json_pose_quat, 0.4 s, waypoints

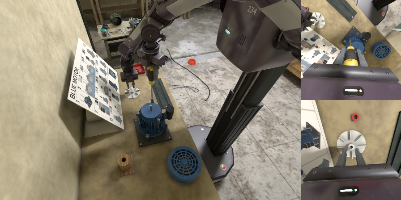R 534 -337 65, 1 0 -100, -100 1 -1, 26. L 445 -69 358, -2 -1 -100, -58 82 1, 33. Base. Camera 577 473 821, -14 -65 -75, -97 25 -3
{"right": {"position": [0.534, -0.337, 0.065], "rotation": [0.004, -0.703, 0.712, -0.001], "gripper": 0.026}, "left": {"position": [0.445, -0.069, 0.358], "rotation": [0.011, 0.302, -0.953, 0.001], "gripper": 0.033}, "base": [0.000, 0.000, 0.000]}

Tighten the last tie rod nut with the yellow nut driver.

{"right": {"position": [0.535, -0.337, 0.064]}, "left": {"position": [0.445, -0.065, 0.356], "rotation": [0.014, 0.066, -0.998, -0.005], "gripper": 0.000}}
